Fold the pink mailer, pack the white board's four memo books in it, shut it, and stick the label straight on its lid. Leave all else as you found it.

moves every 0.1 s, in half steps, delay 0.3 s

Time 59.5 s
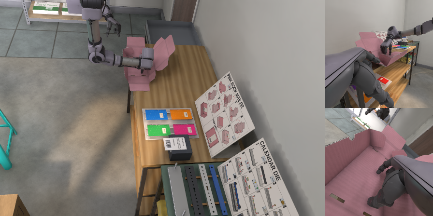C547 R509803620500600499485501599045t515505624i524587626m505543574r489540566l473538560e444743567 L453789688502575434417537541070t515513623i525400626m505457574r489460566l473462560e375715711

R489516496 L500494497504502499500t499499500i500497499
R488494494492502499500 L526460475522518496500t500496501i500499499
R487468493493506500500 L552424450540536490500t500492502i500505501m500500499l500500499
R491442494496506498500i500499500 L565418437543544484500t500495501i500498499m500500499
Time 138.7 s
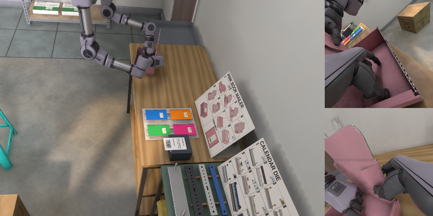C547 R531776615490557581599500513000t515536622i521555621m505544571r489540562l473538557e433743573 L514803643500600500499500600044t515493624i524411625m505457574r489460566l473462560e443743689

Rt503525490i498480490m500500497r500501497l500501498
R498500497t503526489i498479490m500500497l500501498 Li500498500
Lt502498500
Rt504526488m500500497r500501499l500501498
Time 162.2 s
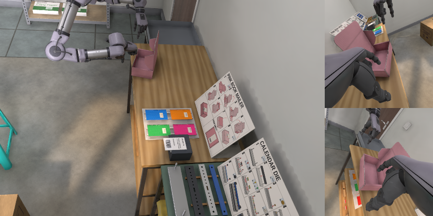C547 R485758586508599510558487580062t515494625i525599626m505543574r489540566l473538559e401710523 L493769671492599492466505594055t514501624i525406626m505456574r489460566l473462560e421735731

L500500503t500501500
hold
L500502500500500500500
hold
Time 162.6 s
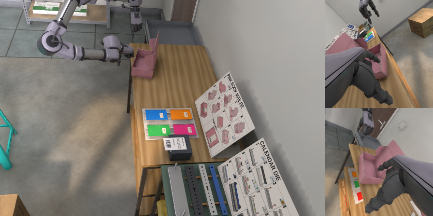C547 R483757580509599511560486579065t515492624i525600626m505543574r489540566l473538559e403693511 L489769672501600495478505597064t515507624i525400625m505456574r489460566l473462560e417733734

L500500500
B501496501
B501490502
B502484504
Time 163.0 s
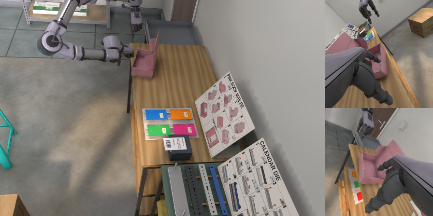C547 R483757580509599511560486579065t515492624i525600626m505543574r489540566l473538559e403693511 L489769673501600495478505597064t515507624i525400625m505456574r489460566l473462560e417732734

B503479505
B504473506
B505467507
B505462508
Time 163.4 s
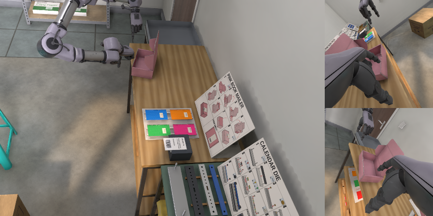C547 R484757576509599511559486579065t515492624i525600626m505543574r489540566l473538559e404693507 L489769668501600495477505597064t515507624i525400625m505456574r489460566l473462560e416733730

B506458509
B507454511
B507450512
B508445513
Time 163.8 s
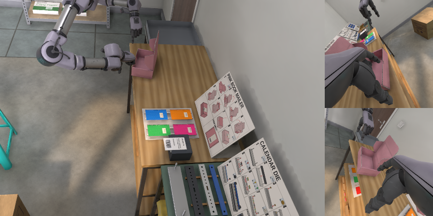C547 R486757560508599512557486581065t515492624i525600626m505543574r489540566l473538559e409693487 L490769652501600495475505597064t515507624i525400625m505456574r489460566l473462560e415733711

B509441513
B510437514
B510435514
B510431516
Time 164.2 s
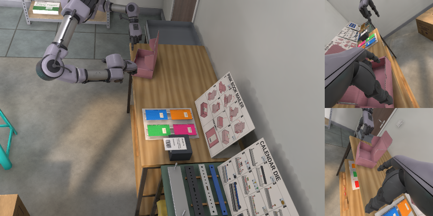C547 R490757541508599512554486583065t515492624i525600626m505543574r489540566l473538559e414693470 L490769634502600495471505596064t515507624i525400625m505456574r489460566l473462560e414733693

B510430516
B511429516
B511430516
B511427517
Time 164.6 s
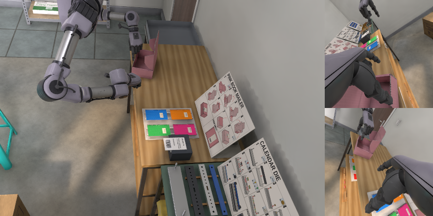C547 R498757511507599512550486585065t515492624i525600626m505543574r489540566l473538559e427693433 L493769604502600495467505594064t515507624i525400625m505456574r489460566l473462560e414733656

B511427517
B510429516
B510429516
B511430516
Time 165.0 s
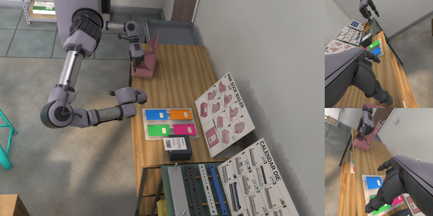C547 R507757483507599512546486588065t515492624i525600626m505543574r489540566l473538559e440693402 L498770575502600495462506592064t515507624i525400625m505456574r489460566l473462560e416733624

B510433515
B510435514
B509437514
B509440514
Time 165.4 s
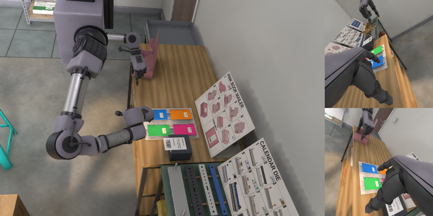C547 R517757457506599513541486590065t515492624i525600626m505543574r489540566l473538559e454693372 L503769548502600495457506590064t515507624i525400625m505456574r489460566l473462560e419733593

B508444513
B508448512
B507452511
B506458510
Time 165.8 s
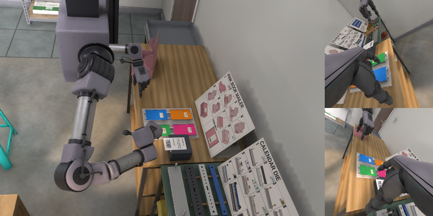C547 R525757437506599513538486591065t515492624i525600626m505543574r489540566l473538559e464693353 L508769528503600495454505589064t515507624i525400625m505456574r489460566l473462560e422733572

B505463508
B505468507
B504472506
B503478505
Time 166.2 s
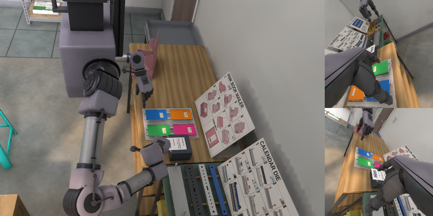C547 R534757418505599513535486593065t515492624i525600626m505543574r489540566l473538559e477693329 L513769509503600495451505587064t515507624i525400625m505456574r489460566l473462560e426733547

B502484504
B501490502
hold
hold
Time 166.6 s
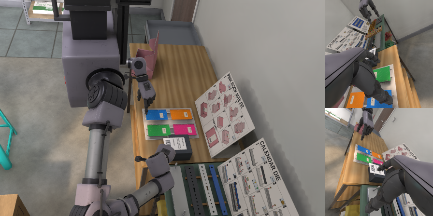C547 R538757410505599513533486593065t515492624i525600626m505543574r489540566l473538559e482693320 L516769500503600495450505586064t515507624i525400625m505456574r489460566l473462560e428733537

hold
hold
hold
hold
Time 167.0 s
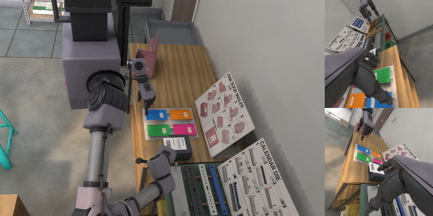C547 R538757409505599514533486593065t515492624i525600626m505543574r489540566l473538559e483693319 L516769500503600495450505586064t515507624i525400625m505456574r489460566l473462560e428733536

hold
Lm500500501
Lt500501500i500498500m500500509
Lt500503500i500496500m500493530
Lt500504499i500496499m500466546
Lt500503499i500497499m500446538
